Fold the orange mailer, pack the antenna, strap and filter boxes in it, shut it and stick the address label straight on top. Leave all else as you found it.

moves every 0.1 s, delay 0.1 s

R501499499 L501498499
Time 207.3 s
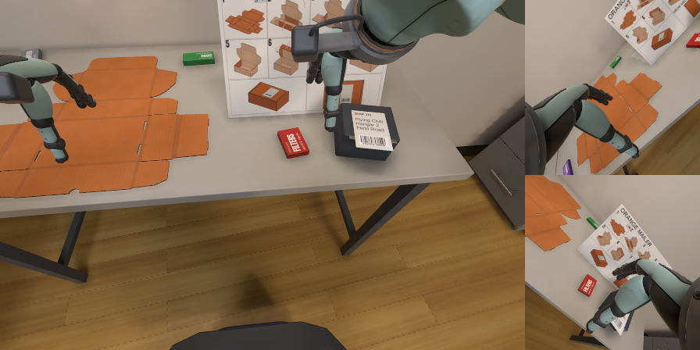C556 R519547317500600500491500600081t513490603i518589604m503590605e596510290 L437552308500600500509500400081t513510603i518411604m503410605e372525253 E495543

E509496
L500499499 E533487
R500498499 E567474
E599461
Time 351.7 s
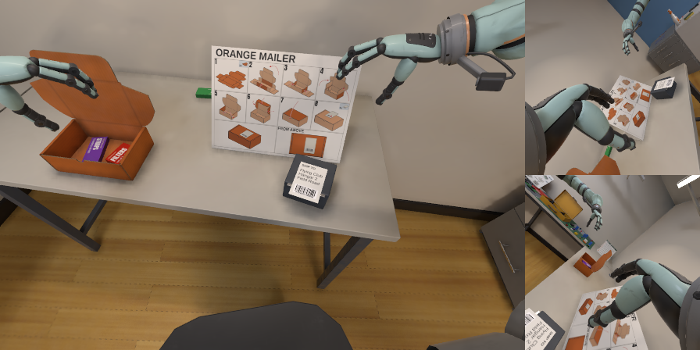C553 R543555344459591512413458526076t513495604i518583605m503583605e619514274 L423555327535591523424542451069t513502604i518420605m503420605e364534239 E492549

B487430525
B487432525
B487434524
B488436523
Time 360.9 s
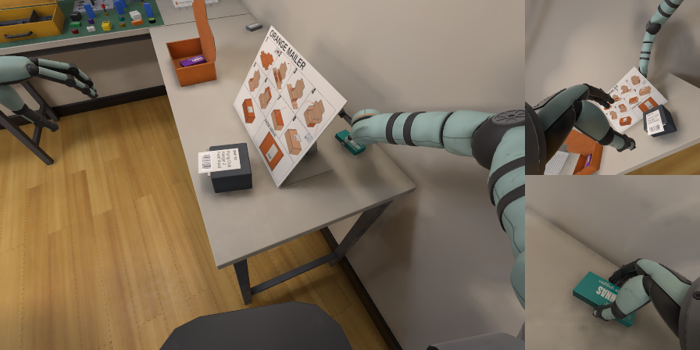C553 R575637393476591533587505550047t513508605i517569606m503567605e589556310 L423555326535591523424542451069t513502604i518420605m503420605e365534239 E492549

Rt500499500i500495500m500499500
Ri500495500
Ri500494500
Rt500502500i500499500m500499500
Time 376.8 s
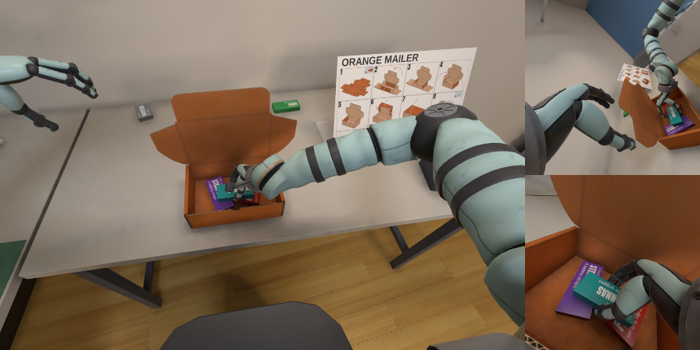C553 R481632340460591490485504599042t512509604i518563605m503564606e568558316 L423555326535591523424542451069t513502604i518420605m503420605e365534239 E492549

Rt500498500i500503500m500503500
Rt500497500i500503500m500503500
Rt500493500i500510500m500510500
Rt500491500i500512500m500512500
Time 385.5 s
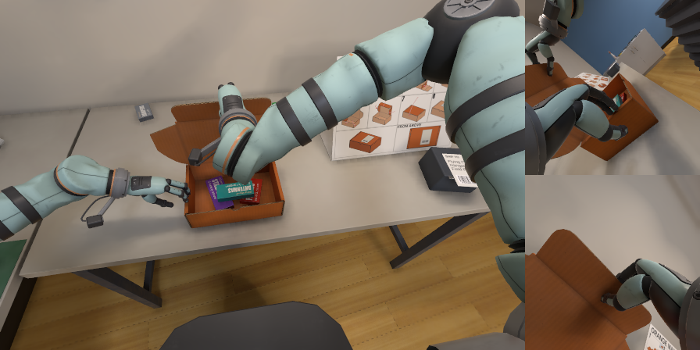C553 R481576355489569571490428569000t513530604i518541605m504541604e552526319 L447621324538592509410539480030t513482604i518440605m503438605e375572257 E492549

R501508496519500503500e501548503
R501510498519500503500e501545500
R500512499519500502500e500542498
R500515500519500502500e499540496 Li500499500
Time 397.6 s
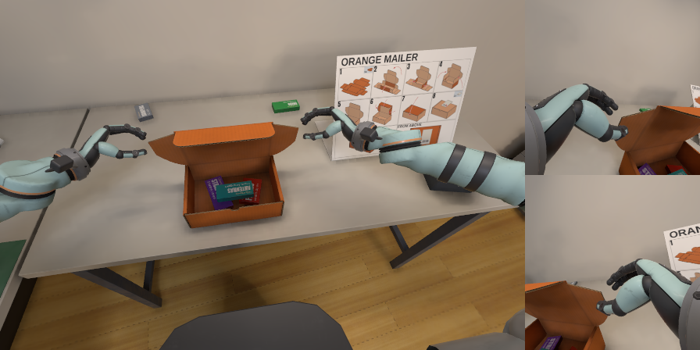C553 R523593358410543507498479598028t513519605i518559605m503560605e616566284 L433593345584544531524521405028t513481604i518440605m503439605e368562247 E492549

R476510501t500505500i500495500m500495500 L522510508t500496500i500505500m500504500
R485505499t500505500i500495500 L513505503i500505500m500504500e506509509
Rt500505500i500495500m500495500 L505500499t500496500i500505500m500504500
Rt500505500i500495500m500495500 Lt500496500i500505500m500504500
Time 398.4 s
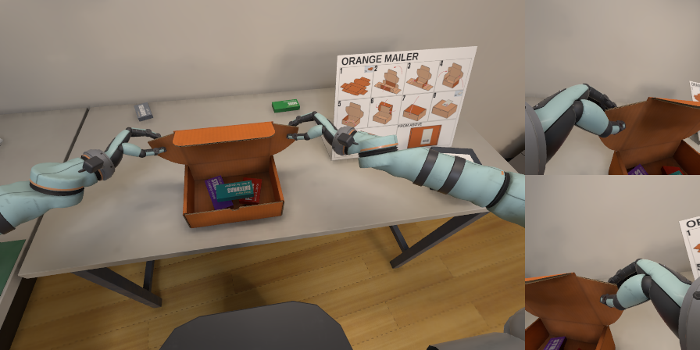C553 R517596358410543508498479598007t513529605i518548606m503549605e612571286 L440596347584544532524521405011t513473604i518451606m503448605e370566251 E492549

R499500493500513503500t500506500i500495500m500495500 L502500494501486497500t500496500i500506500m500505500e503520489
R500500492500516504500t500505500i500498500m500495500 L503501491501483496500t500496500m500505500e506527487
R500501491500516504500t500505498i499495498m500498499 L503501491501483496500t500496500m500505500e510533487
R499501492499517504500t501511495i499492496m500497497 L503501492501483496500t499500500m500505500e515537487
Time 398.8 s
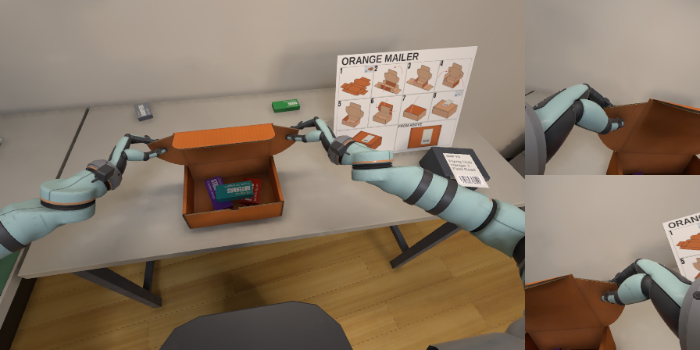C553 R516597356412540524517480596001t512532606i518545606m503546606e609583279 L440597345578540548544520412002t513469605i518456606m503454605e371573247 E492549

R498501493499517504500t502516493i499490496m500496497 L504501493500483497500t500495498i499506498m501501499e520541487
R497501492500517504500i499493496m500497498 L506501493500483497500t501489496i499509497m501502498e526544487
R496501491500517504500t503516494 L507501492501483496500t502485494i499510496m501503497e533546487
R495501490500517503500 L509501492502483496500t502486495e539546488
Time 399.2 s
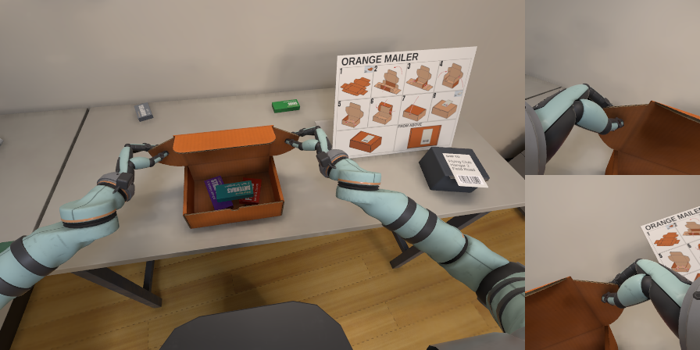C553 R516598354418536545541482589000t511532605i517542605m503545605e600600270 L441597343565537567565518426000t512469604i518458606m504455605e379589241 E492549

R493501489500517503500 L510501492501483496500e542542491
R492501489500517504500 L512501492501483496500e544536494
R490500489500517504500 L514501492501483496500t503489496
R486500488500516504500 L517501493501483497500e555531495
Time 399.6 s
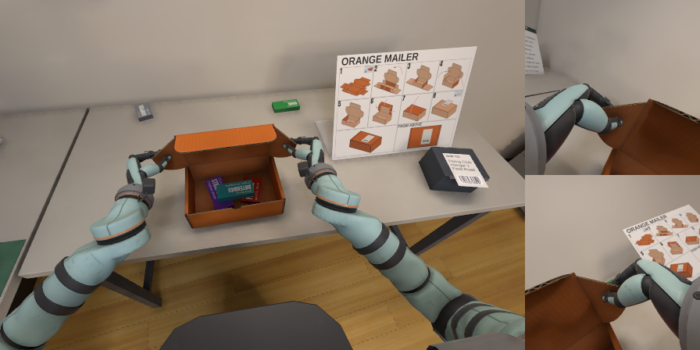C553 R515599350430532564563486576000t512532605i517542605m503545604e585613260 L444598340548533582583514446000t512467604i518457606m504454605e396606236 E492549

R483500488500515504500e456514487 L520501494501484497500e561528495
R481500490500513503500e461508493 L523500496501487497500i498512495m500504498e555520498
R480499492500510502500e465505495 L524500499501490498500
R485499495500505501500i500490495m501500500 L516499500501495499500
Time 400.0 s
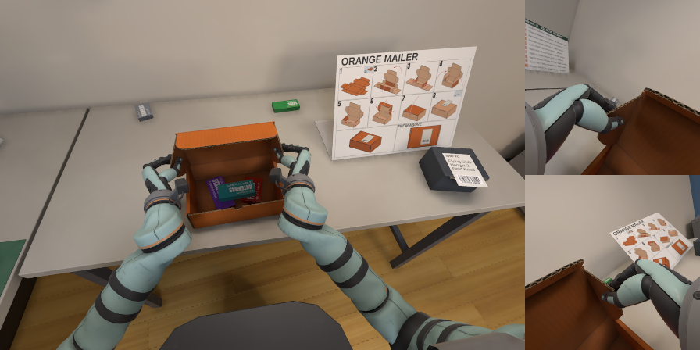C553 R509599347444530578579489561000t514533605i517545606m503543604e566619254 L450599338530530591593511466000t514467604i518455606m504456604e419617234 E492549

L509499500t500489496m500501500
hold
Rt498514495
R496498499500496500500t498511496i500491496 L504499501500503500500t499493497i500512496
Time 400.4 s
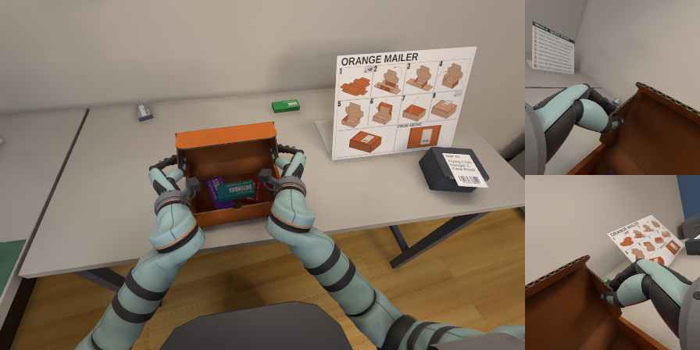C553 R507599346448530580582490557000t515533604i517546606m504545604e560620252 L452599337526530592595510470000t515466604i517453607m504454605e425619234 E492549

R500498500500491499500t499504499i500497499m500499500 L499499501500508501500t500498499i500504499m500501499
R505497502501486498500t500499500i500501500m500501500 L495498502500514502500t500501500i499500500m500499500
R507496503501483497500t500499500i499502501m500502500 L492497502500517503500t500501500i499499500
R509496504501482497500t500498500i499503501m500503500 L489497501500518503500t500502500i500497500m500498500
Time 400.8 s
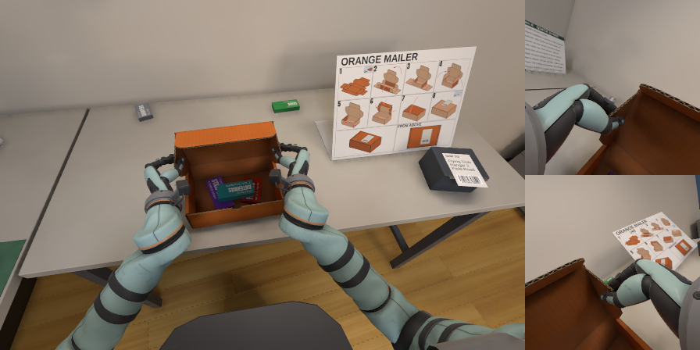C553 R509599347439531573574488567002t515531605i518547607m504545605e567619254 L450599338536531588590512458002t515468604i517451607m504454605e418617234 E492549

R512496504501482497500m500503500e551480518 L487496500499518503500t500503500i500495500m500497500e447476501
R514495503501482496500t500494500i500506499m500506500 L486495499499518504500t499506500i500492500m500494500e446470501
R516494503500482496500t499489500i500513499m500511501 L484493498500518504500t499512500i500489497m500488500e447464499
R519492502500482496500t499485500i500516498m500513501 L482491496500518504500t498517501i501483498m500486501
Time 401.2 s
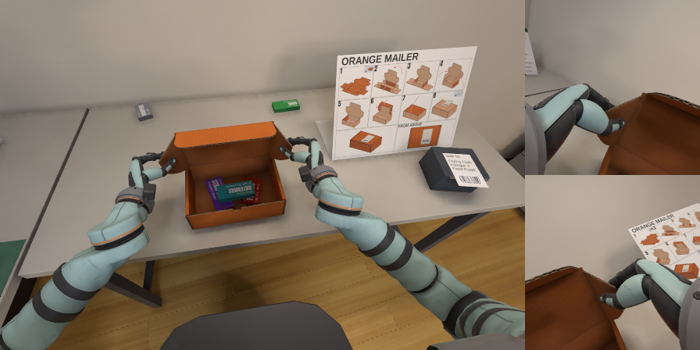C553 R514598348423534555552484584010t515528605i517551607m504550605e588611261 L445598337557534575575516436010t515472604i516449608m504449605e397607233 E492549

R524489500501482496500t498482500i501516499m500514501 L478489493499518504500t499519501i501484498m500485501
R525488499501482496500t499484500i501513499m499515500 L476488492499518504500t499516500i501484499m500485500
R521488501500483494500t499490500 L480488495498517506500t500509500i501491500m500490500
R516489504500484491500m500507500 L484490499497516508500
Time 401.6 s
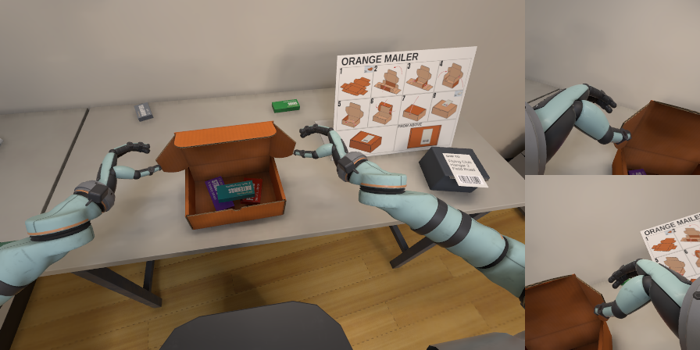C553 R523594348414539533527480594048t513509605i518570606m504568606e610592266 L436594335572539557554519418049t513492605i517430606m504431605e376587231 E492549

R511491506500485490500m500503500 L487491503497515509500t500501500i500499500
R508492507499485490500 L490491505497515510500
R507492508499485489500 L492492505496514511500
R506492508500486488500 L492492505496514511500
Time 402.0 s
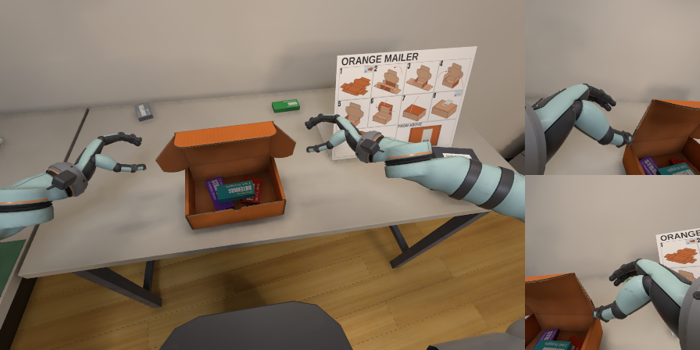C553 R527591350415552512501479598054t512506605i518573605m504573606e620567275 L432591336577552537531521407054t513494605i518427606m504428605e366563236 E492549

R505492508501486489500 L492492506497514510500
R505492508501486490500 L492492506498514510500
R504493509502486490500 L493493507499514510500
R503494509503486491500 L495494508500514510500
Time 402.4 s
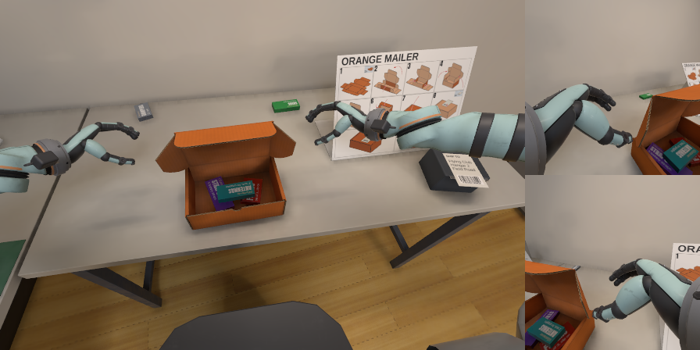C553 R530589354423564496478479595054t512506605i518573605m503573606e618541285 L428588338574565520508521403054t513494604i518427606m504428605e365540246 E492549

R500496509504486492500 L498496508501515509500
R499497509505485492500 L499497509503515508500
R497498509506485493500 L500498510504515508500
R495499509507485495500 L501499511505515507500
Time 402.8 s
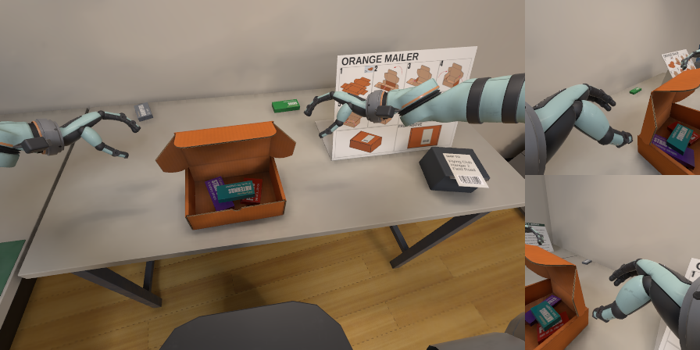C553 R530588358433573485455476586054t512506605i518573605m503573606e610527294 L427588342568573506483524404054t513494604i518427606m504428605e370528255 E492549

R494500510508485496500 L502500512507515506500
R494500511509485497500 L503500512508515505500
R493500511509485498500 L504500512508515505500
R492501511509485499500 L504501512508515505500
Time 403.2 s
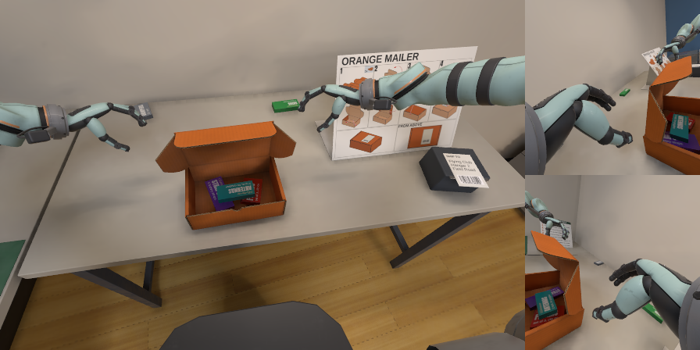C553 R528588363441579480436470570054t512506605i518573605m503573606e603527300 L427588347562579499459531414054t513494604i518427606m504428605e374529264 E492549

R493501511510484499500 L504501512508515504500
R494500509509486498500 L504500512508514504500
R496499505505492499500 L502499507505508502500
R498499501502497500500
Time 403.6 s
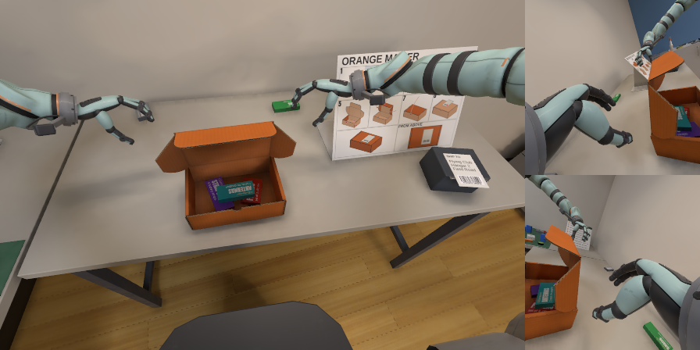C553 R525589367448583479422464550054t512506605i518573605m503573606e595531307 L429589353556583495440537429054t513494604i518427606m504428605e380533272 E492549

R500498498
hold
hold
hold
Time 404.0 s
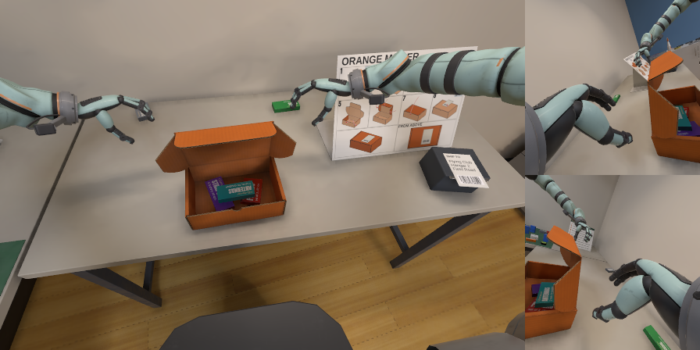C553 R525589368448583479421463549054t512506605i518573605m503573606e594532308 L428589353556583496440537429054t513494604i518427606m504428605e380534274 E492549

R487499489499499500500 L516499492499501500500
R474499478498497500500 L532499484
R469498473498496501500 L538497480499501499500
R470498474498496501500 L536497481498501498500
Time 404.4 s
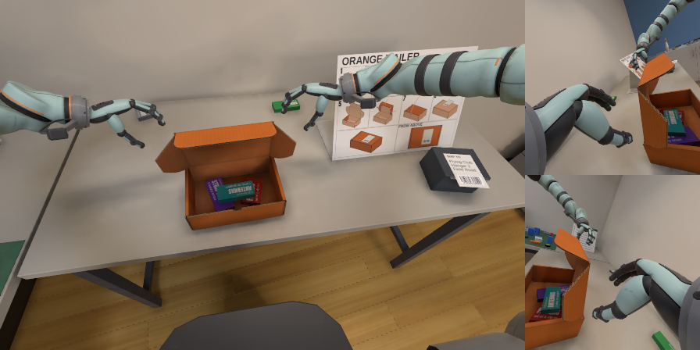C553 R518590362449582476420464547054t512506605i518573605m503573606e594531307 L437589348556582494439536429054t513494604i518427606m504428605e380533272 E492549

R477499481 L527499487
R485500488499499501500 L518501493499500499500
R489501491499500501500 L513501496499500499500
R491501492499500501500 L512501496499500499500
